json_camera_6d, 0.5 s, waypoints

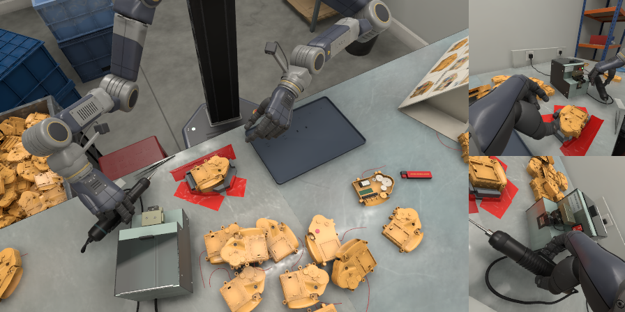R -290 136 712, -6 64 76, 84 45 -31, 38, tips 15 21 125, 24 74 125, 7 73 126, -10 43 56, -22 42 51. L 38 -62 730, -67 58 47, -1 -64 77, 25, tips 15 -18 125, 15 -75 125, 6 -43 74, -10 -41 67, -21 -39 60. Base. Camera 738, -4 -51 -86
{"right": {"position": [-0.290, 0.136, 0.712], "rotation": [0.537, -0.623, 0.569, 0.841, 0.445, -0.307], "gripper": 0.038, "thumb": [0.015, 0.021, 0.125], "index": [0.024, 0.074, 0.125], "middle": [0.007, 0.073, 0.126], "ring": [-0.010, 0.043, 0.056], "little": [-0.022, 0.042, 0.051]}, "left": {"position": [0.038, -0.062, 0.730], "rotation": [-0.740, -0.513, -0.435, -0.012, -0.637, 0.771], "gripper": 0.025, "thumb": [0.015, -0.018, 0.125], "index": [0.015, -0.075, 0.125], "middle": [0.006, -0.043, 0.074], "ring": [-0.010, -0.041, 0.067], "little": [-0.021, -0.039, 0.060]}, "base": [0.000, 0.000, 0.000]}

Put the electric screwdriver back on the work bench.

{"right": {"position": [-0.288, 0.174, 0.741], "rotation": [0.558, -0.653, 0.512, 0.829, 0.460, -0.318], "gripper": 0.022, "thumb": [0.015, 0.037, 0.122], "index": [0.023, 0.069, 0.124], "middle": [0.006, 0.066, 0.124], "ring": [-0.011, 0.044, 0.055], "little": [-0.021, 0.042, 0.050]}, "left": {"position": [0.038, -0.060, 0.730], "rotation": [-0.740, -0.513, -0.435, -0.012, -0.637, 0.771], "gripper": 0.026, "thumb": [0.015, -0.019, 0.125], "index": [0.015, -0.074, 0.126], "middle": [0.006, -0.043, 0.074], "ring": [-0.010, -0.041, 0.066], "little": [-0.021, -0.039, 0.060]}, "base": [0.000, 0.000, 0.000]}
